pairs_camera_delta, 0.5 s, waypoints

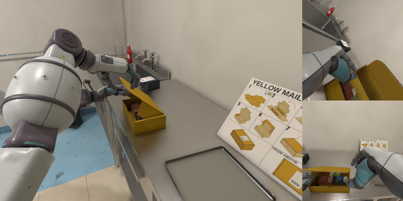R -113 -63 675, 14 57 81, 98 -21 -2, 53, tips 21 21 153, 30 95 154, 6 95 154. L -132 -47 961, 99 14 -2, -8 41 -91, 4, tips 22 -44 153, 30 -66 154, 6 -71 154. Base. Camera 523, -2 -89 -46

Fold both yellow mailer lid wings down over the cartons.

R: position x=+31 y=-61 z=+110 rotation rx=-24.7 ry=-15.0 rz=-4.9 index index_x=+0 index_y=-1 index_z=+0 middle middle_x=+0 middle_y=+0 middle_z=+0 | L: position x=+1 y=+1 z=+0 rotation rx=+0.0 ry=+0.2 rz=+0.3 grip=-4 thumb thumb_x=+1 thumb_y=-5 thumb_z=-1 index index_x=+0 index_y=+8 index_z=-3 middle middle_x=+0 middle_y=+0 middle_z=+0 | base forward=+0 left=+0 turn_left=+0.0
